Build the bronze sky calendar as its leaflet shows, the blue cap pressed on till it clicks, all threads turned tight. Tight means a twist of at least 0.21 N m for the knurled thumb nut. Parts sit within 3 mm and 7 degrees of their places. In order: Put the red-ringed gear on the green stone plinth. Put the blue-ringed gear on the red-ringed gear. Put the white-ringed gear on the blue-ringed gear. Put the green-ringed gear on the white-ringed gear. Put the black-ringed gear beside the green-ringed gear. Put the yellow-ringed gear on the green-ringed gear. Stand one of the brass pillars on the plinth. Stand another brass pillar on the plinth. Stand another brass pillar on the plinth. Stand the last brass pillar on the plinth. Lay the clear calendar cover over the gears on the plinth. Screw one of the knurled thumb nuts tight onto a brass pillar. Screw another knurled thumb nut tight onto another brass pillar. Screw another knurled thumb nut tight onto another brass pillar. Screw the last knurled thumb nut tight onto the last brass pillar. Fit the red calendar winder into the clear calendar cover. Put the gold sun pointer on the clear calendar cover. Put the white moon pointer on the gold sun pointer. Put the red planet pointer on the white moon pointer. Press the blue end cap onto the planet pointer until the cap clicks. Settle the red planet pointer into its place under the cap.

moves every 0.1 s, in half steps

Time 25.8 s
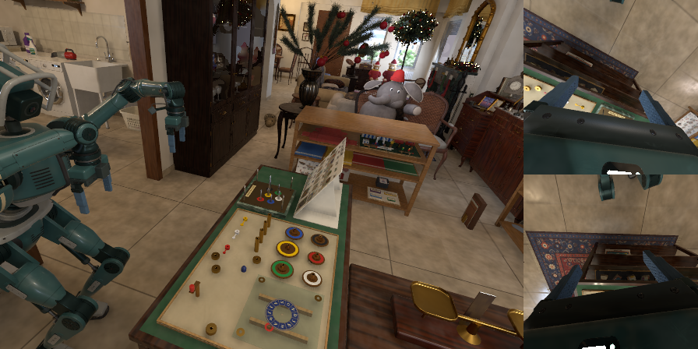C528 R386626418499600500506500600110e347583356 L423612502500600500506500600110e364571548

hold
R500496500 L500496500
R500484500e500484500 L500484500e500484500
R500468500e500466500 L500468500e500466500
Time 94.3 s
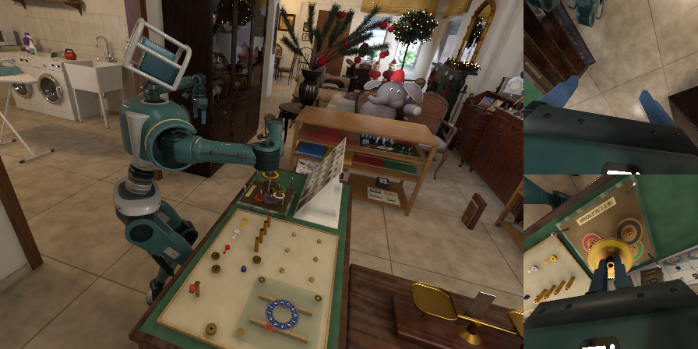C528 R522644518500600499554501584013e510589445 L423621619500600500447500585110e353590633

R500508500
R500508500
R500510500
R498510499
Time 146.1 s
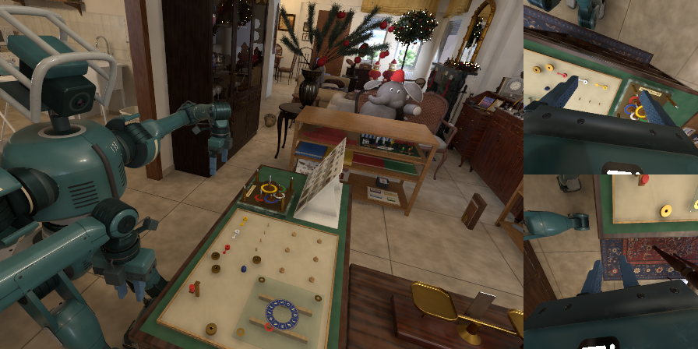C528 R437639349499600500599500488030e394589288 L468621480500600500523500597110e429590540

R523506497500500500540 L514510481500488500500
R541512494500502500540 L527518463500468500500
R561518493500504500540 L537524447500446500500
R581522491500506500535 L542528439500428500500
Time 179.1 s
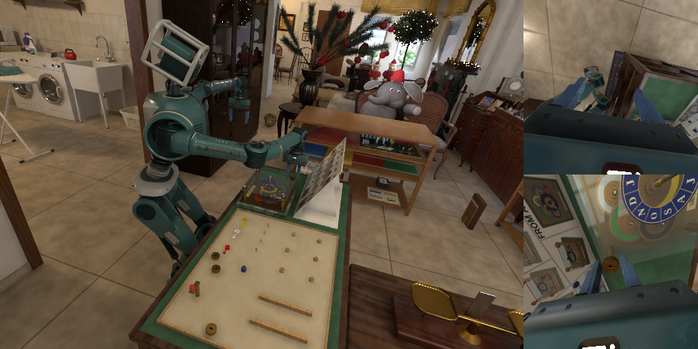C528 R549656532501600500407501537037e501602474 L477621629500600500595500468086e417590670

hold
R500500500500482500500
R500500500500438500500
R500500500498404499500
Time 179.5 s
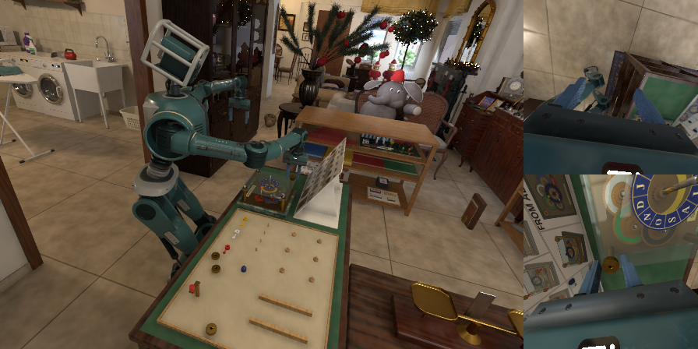C528 R549656532501600500401500516036e501602474 L477621629500600500595500468086e417590670

R500500500498392499500
R500500500498390499500
R500498500498388499500
R500498500498390499500
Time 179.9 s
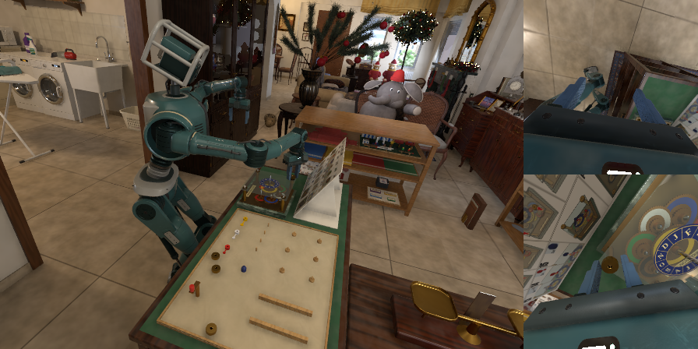C528 R549656532501600499422500438036e501601474 L477621629500600500595500468086e417590670

R502500501498388499500
R500500500498388499500
R500500500500390500500
R500500500500390500500
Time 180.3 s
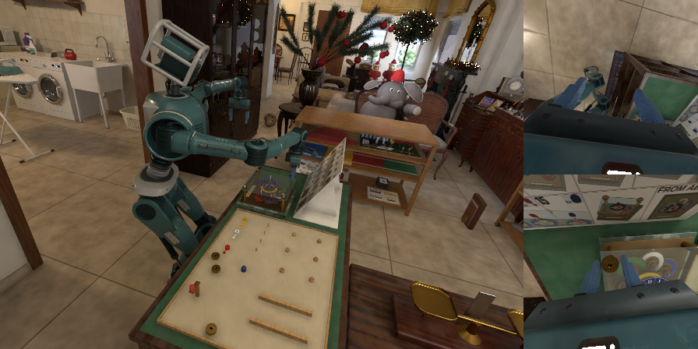C528 R549656532501600499495499400036e502600474 L477621629500600500595500468086e417590670

R500500500499390497500
R500500500499388497500
R500500500498388499500
R500500500498390499500
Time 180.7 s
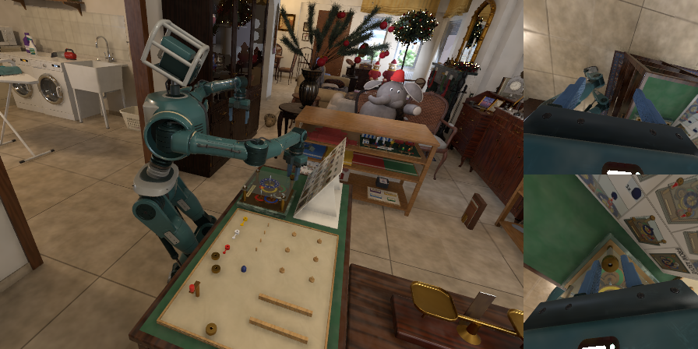C528 R549656532501600500571499430036e502599474 L477621629500600500595500468086e417590670

R502500501498388499500
R500500500498390499500
R500500500500390500500
R500500500500388500500
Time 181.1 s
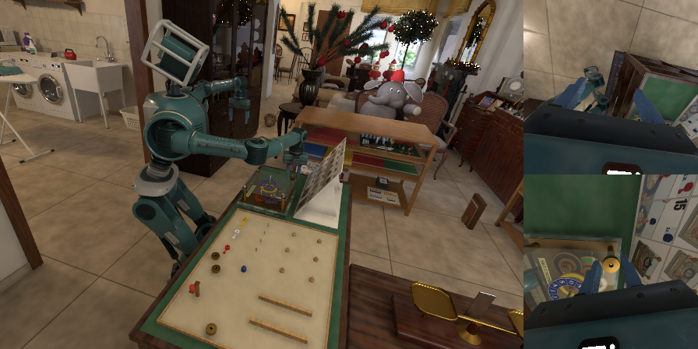C528 R549656532501600500600499507036e502599473 L477621629500600500595500468086e417590670

R500500500498390499500
R500500500498390499500
R500500500498388499500
R500500500498388499500
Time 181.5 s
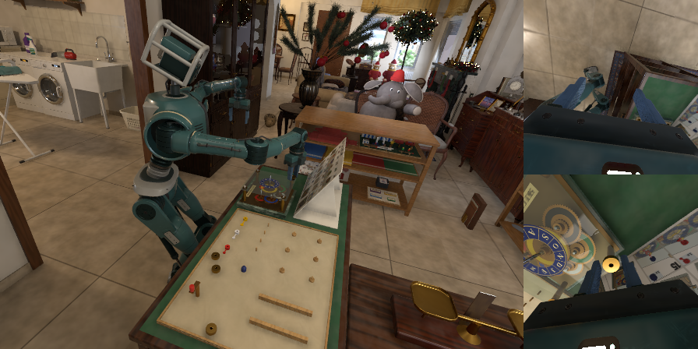C528 R550656532501600500561499579036e502598474 L477621629500600500595500468086e417590670

R499500502498388499500
R499500502500390500500
R500500500500388500500
R501500498498406499500
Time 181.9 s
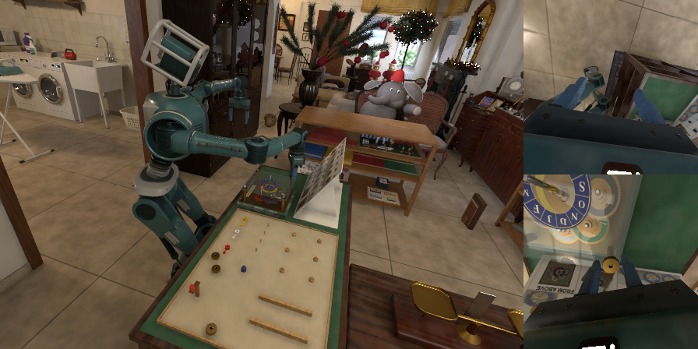C528 R549656532500600501481499598036e502598474 L477621629500600500595500468086e417590670

R500500500498450499500
hold
hold
R500500500500500500464
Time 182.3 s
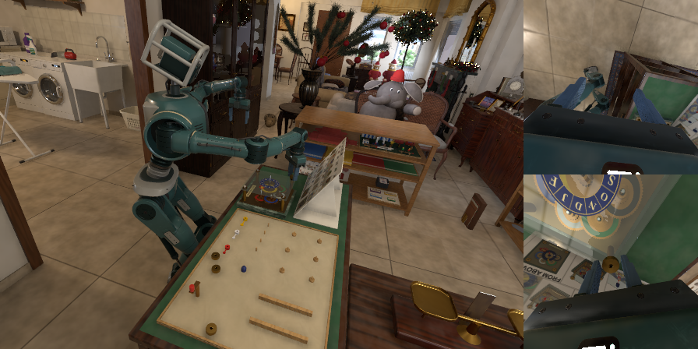C528 R549656532500600500459500591036e502598474 L477621629500600500595500468086e417590670

hold
hold
hold
R500500500500504500500
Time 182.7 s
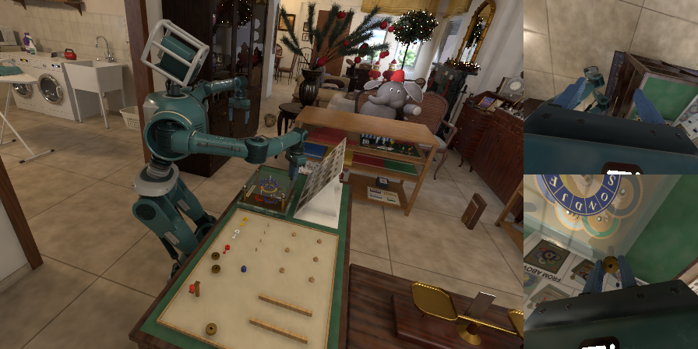C528 R549656532500600500459500591027e502598474 L477621629500600500595500468086e417590670

R500500500500540500500
R500500500502582501500
R501500498502606501500
R501500498502610501500
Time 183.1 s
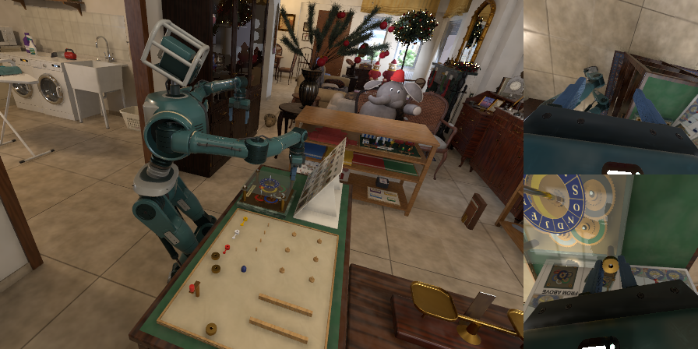C528 R549656532501600500511500599027e502598474 L477621629500600500595500468086e417590670

R501500498502610501500
R501500498502612501500
R499500497502610501500
R499500497502612501500
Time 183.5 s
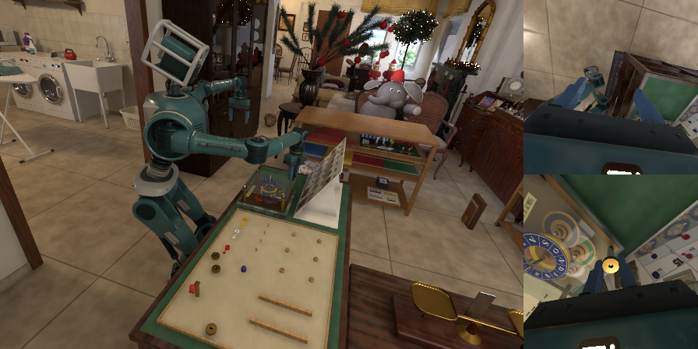C528 R549656532501600500581500558027e502598474 L477621629500600500595500468086e417590670

R499500497502610501500
R499500497502612501500
R499500497500612500500
R499500497499610502500
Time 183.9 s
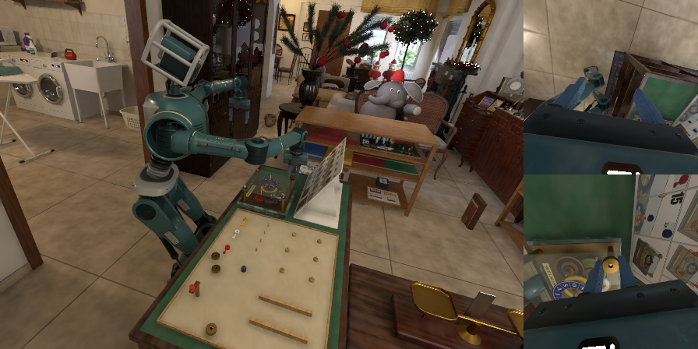C528 R550656532501600500597499477027e502599474 L477621629500600500595500468086e417590670

R499500497501610503500
R499500497502612501500
R498500496501612503500
R498500496501612503500
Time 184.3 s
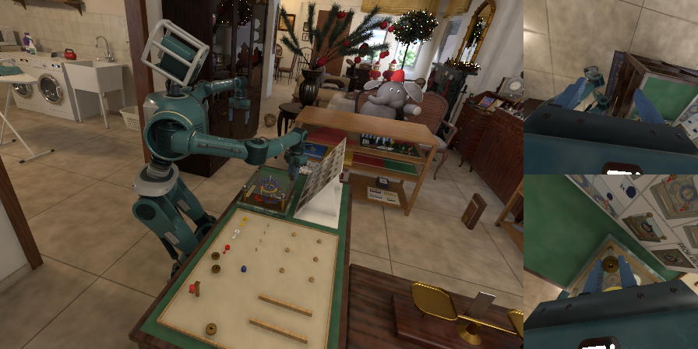C528 R550656532501600500547499412027e502599474 L477622629500600500595500468086e417590670

R497500498501610503500
R498500499501612503500
R498500499501610503500
R498500499502612501500
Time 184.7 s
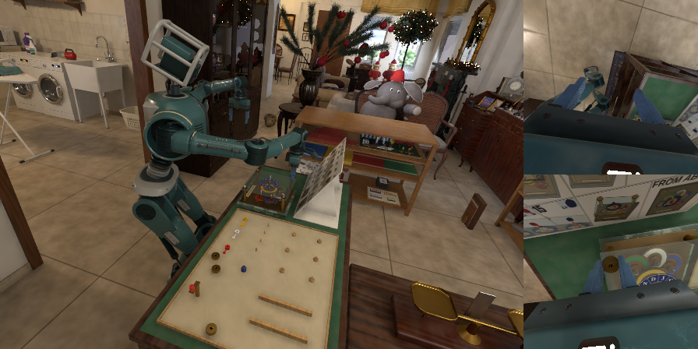C528 R550656532501600499466499406027e502600475 L477621629500600500595500468086e417590670

R498500499502610501500
R498498499503610502500
R498498499503612502500
R498498499502610501500
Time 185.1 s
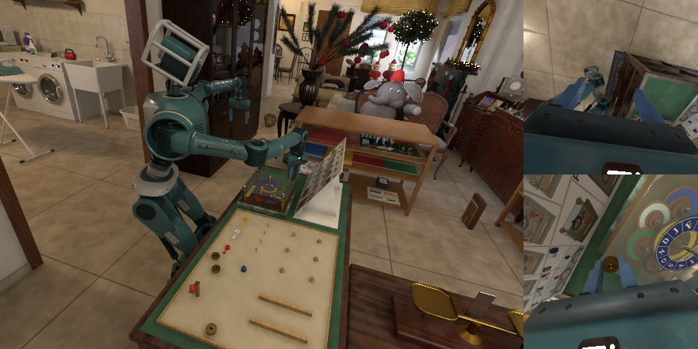C528 R550656532500600500411500453027e502601474 L477622629500600500595500468086e417590670

R498498499502612501500
R498498499502608501500
R498498499502574501500
hold
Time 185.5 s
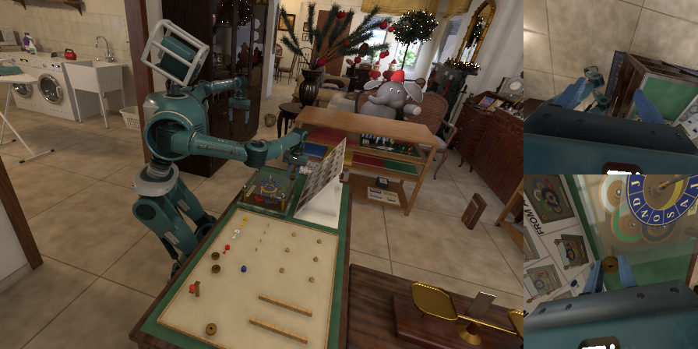C528 R549656532501600500406501535026e501601474 L477621629500600500595500468086e417590670

R498498499499504502500
hold
hold
R498498499500500500510
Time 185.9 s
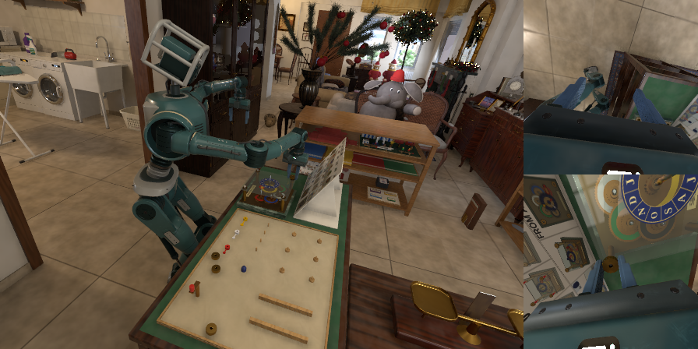C528 R549656532501600500407501537026e501601474 L477621629500600500595500468086e417590670

hold
hold
hold
R502500501500496500500
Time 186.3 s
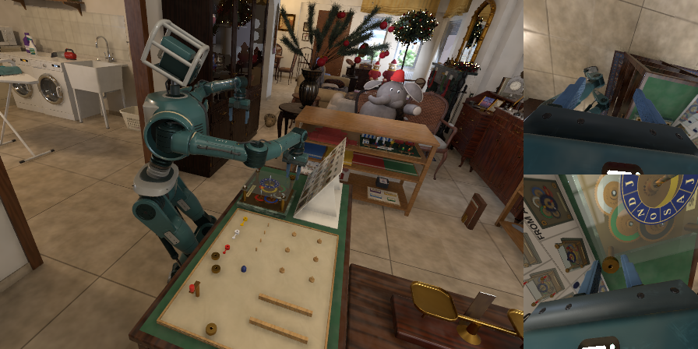C528 R549656532501600500407501537036e501601474 L477621629500600500595500468086e417590670

R502500501500462500500
R500500500500418500500
R500500500500394500500
R500500500498390499500
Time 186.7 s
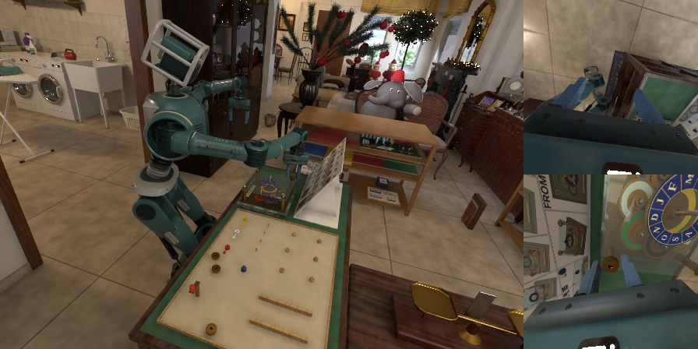C528 R549656532500600500401500486036e502601474 L477621629500600500595500468086e417590670

R500500500499390497500
R500500500499390497500
R501500498498390499500
R500500500498388499500
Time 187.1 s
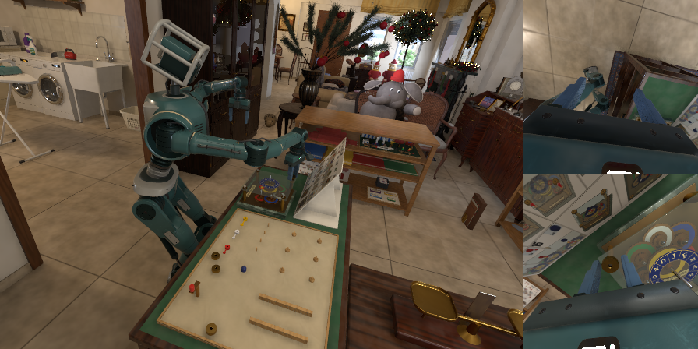C528 R549656532500600500445500417036e502600474 L477621629500600500595500468086e417590670

R500500500498390499500
R500500500498390499500
R500500500500390500500
R500500500501388498500
